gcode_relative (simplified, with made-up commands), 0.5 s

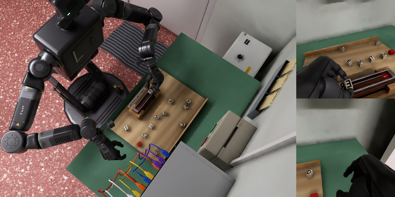R 517 -262 941, 31 43 -85, 81 -59 0, 19, tips 15 23 124, 15 71 125, 6 43 74, -10 40 66, -22 39 60. L 428 87 902, 6 -51 -86, -100 -3 -5, 8, tips 15 -30 124, 16 -62 126, 7 -45 62, -10 -42 56, -22 -42 51. Base. Camera 724 -405 2246, -19 31 -93, 80 60 3

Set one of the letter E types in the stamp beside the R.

T1 G91 G1 X0.4 Y-0.2 Z-0.2
T2 G91 G1 X1.5 Y2.0 Z-5.4 A-0.2 B2.3 C0.0 S0.0
